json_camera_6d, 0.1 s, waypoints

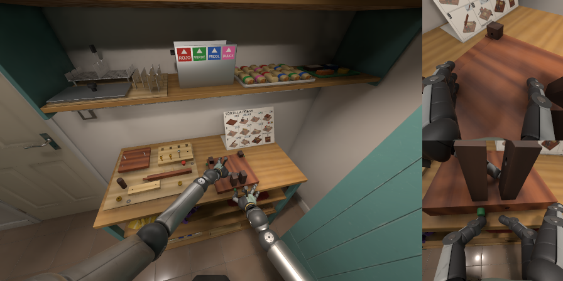R 170 303 818, -11 -12 99, 97 -23 8, 22, tips 0 -21 145, 23 98 133, 0 19 147, -23 103 129. L 108 178 917, 48 -2 88, 77 50 -40, 126, tips 0 75 145, 23 -74 146, 0 -74 147, -23 -73 147. Base. Head 0 41. Camera 798, 0 -76 -65
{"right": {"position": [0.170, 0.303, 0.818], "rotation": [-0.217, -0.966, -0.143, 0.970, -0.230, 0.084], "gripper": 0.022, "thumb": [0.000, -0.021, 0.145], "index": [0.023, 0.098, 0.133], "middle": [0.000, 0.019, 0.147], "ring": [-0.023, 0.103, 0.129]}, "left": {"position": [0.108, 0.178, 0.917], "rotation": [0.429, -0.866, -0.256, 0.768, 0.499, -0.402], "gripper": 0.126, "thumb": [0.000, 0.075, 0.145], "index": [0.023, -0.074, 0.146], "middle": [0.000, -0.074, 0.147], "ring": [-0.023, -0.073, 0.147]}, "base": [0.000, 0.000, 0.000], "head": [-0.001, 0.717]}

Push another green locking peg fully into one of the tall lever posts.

{"right": {"position": [0.169, 0.302, 0.822], "rotation": [-0.217, -0.966, -0.144, 0.969, -0.231, 0.085], "gripper": 0.026, "thumb": [0.000, -0.024, 0.146], "index": [0.023, 0.103, 0.128], "middle": [0.000, 0.019, 0.146], "ring": [-0.023, 0.102, 0.129]}, "left": {"position": [0.106, 0.194, 0.929], "rotation": [0.448, -0.863, -0.234, 0.770, 0.506, -0.388], "gripper": 0.116, "thumb": [0.000, 0.068, 0.148], "index": [0.023, -0.074, 0.146], "middle": [0.000, -0.074, 0.147], "ring": [-0.023, -0.060, 0.151]}, "base": [0.000, 0.000, 0.000], "head": [-0.006, 0.718]}
